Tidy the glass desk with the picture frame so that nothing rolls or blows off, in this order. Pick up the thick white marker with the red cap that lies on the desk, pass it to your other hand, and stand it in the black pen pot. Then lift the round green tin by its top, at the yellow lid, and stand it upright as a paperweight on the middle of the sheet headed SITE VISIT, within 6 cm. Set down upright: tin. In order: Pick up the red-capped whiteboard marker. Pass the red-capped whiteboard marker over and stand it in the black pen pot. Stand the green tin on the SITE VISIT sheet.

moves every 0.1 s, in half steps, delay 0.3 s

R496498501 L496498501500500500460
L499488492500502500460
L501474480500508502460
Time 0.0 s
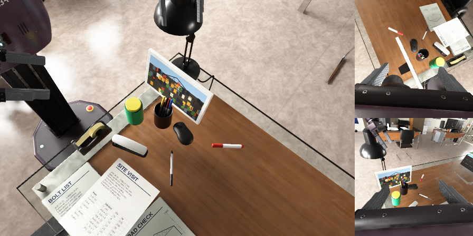C562 R435609331587541527538478410110e322617275 L513629403511584447406492468110e449581491

L498458458501514504500
R498500498 L492444434499518504460
L477450417494520503468
L457466407490520498500
L444492413483514493500
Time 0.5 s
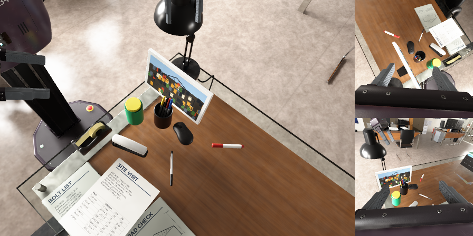C562 R435609331587541527538478410110e322617275 L514622396505584447404490475077e452576487

L434520423478508491500
L431542436476500489500
L435556443474494488500
L440566449474490486500
L444576454476488486500
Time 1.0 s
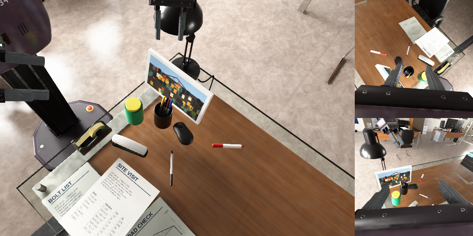C562 R435609331587541527538478410110e322617275 L499622371502576435401493488053e459580484

L451580457478484487500e519590505
L457584460480482489500
L469590466482476491500
L483594468484472490500
L501596469487468492500
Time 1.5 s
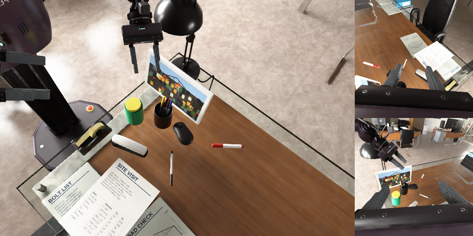C562 R435609331587541527538478410110e322617275 L487641359518560422403501478053e464602488

L518598473487466496500
L535596476492464499500
L550590480496462501500
L562582480501460504500
L576574482503462508500
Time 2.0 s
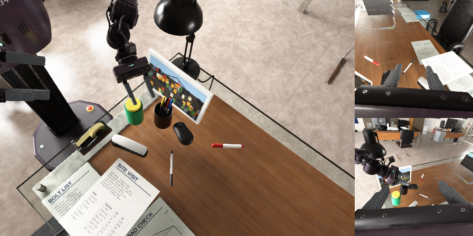C562 R435609331587541527538478410110e322617275 L487667350543548423413501451053e467630482

L586564481503464510500
L593556484505464509500
L599546487506464511500
L603538488506466513500
L606530490508468515500e500536407
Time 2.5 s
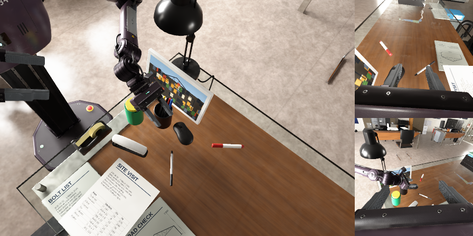C562 R435609331587541527538478410110e322617275 L506687344564552443435497424053e462657467

L608526490510468515500e505526400
L606522490509470517500
L604516492509472517500
L594510494508476515500
L582506495506478513500
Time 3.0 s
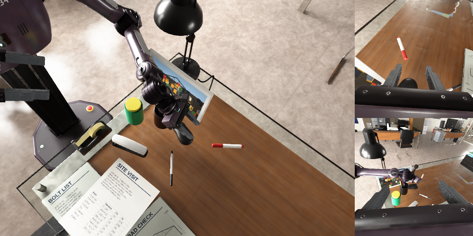C562 R435609331587541527538478410110e322617275 L534697339570565469462497408053e462667444

L562504499505484509500
L543500504505490505500
L525498506503494504500
hold
hold
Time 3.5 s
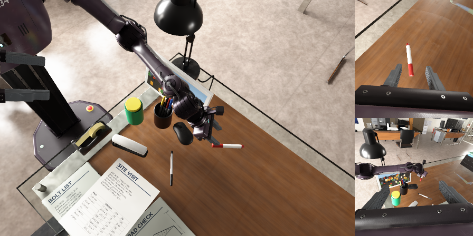C562 R435609331587541527538478410110e322617275 L555700337565575487480500402053e468662420

hold
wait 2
L501498504
hold
hold
L498500502
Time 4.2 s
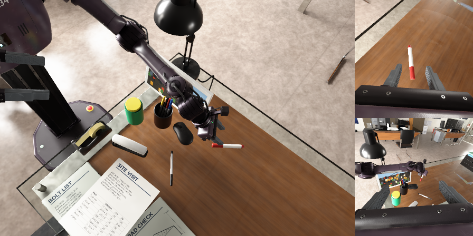C562 R435609331587541527538478410110e322617275 L558700337564576488482500402053e469659417

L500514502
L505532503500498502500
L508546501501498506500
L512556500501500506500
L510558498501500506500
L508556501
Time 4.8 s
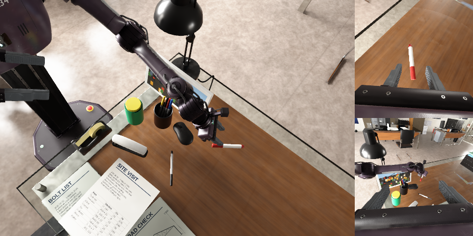C562 R435609331587541527538478410110e322617275 L559704337564576489482500402053e469659416

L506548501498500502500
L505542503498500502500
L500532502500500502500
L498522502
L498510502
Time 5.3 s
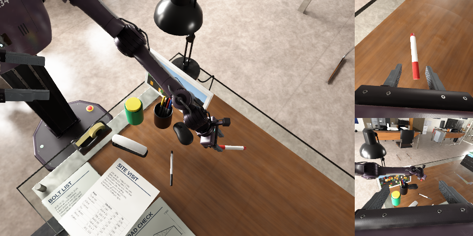C562 R435609331587541527538478410110e322617275 L562720337560579490483500401053e469656408

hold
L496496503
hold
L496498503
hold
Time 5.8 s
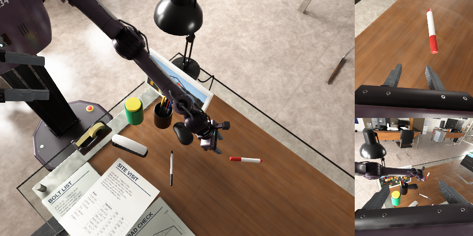C562 R435609331587541527538478410110e322617275 L563725337559580490483500401053e468653403

L502486498500502498505
L509468493497504494500
L520446483497506490500
L531426475496510488500
L539408466496512484500
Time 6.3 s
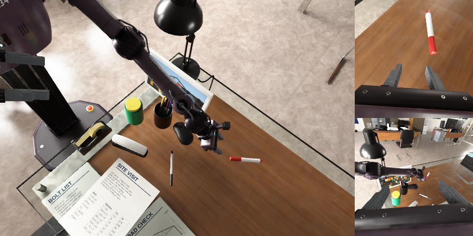C562 R435609331587541527538478410110e322617275 L563724336560579489482500402053e468653403

L539404466496514484500
L535410466496512484500
L532422473496510486500
L521440479497508490500
L514456488499506492500
